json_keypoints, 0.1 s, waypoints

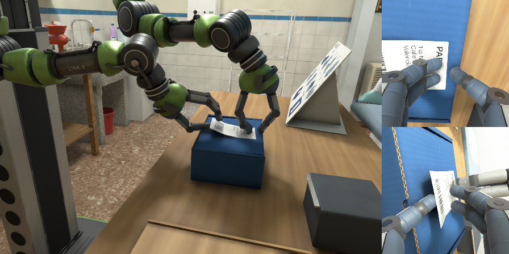R 563 -90 970, 84 35 -43, 47 -5 88, 16, tips 0 -19 145, 12 14 147, -12 14 146. L 667 -78 958, 4 -2 -100, 100 4 4, 11, tips 0 15 146, 12 -13 147, -12 -13 147. Base. Camera 666 -734 1206, -22 90 -37, 97 25 3
{"right": {"points": [463.0, -131.6, 1021.4, 554.8, -89.2, 954.4, 571.7, -90.9, 986.2], "thumb": [0.0, -19.0, 145.4], "index": [11.5, 14.3, 146.9], "middle": [-11.5, 14.0, 146.3]}, "left": {"points": [662.1, -75.7, 1078.2, 682.2, -77.4, 958.9, 651.3, -78.7, 957.7], "thumb": [0.0, 14.8, 145.5], "index": [11.5, -12.9, 146.7], "middle": [-11.5, -13.4, 147.1]}, "base": [0.0, 0.0, 0.000]}

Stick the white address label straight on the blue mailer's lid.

{"right": {"points": [466.3, -131.5, 1026.1, 553.0, -88.7, 951.4, 575.6, -89.7, 991.0], "thumb": [0.0, -25.0, 145.2], "index": [11.5, 17.8, 145.9], "middle": [-11.5, 17.7, 146.3]}, "left": {"points": [661.4, -74.7, 1071.5, 682.9, -76.6, 952.3, 649.2, -78.0, 951.0], "thumb": [0.0, 14.8, 145.6], "index": [11.5, -16.1, 148.8], "middle": [-11.5, -14.6, 148.1]}}
